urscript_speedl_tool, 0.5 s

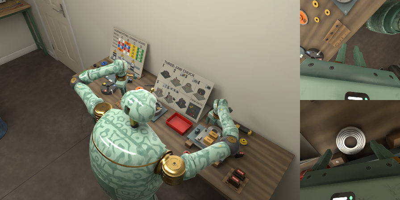R 377 1162 896, 0 100 0, 60 0 -80, 110. L -203 998 1075, 0 100 0, -25 0 -97, 22. Base. Camera 1212, -2 71 71, 100 3 0

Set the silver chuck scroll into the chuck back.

speedl(in_tool([0.007, 0.007, 0.070, 0.00, 0.00, -0.02]), a=5) # right
rq_move(0) # right
speedl(in_tool([0.000, 0.000, 0.000, 0.00, 0.00, 0.00]), a=5) # left
rq_move(205) # left
set_base([0.000, 0.000, 0.000])
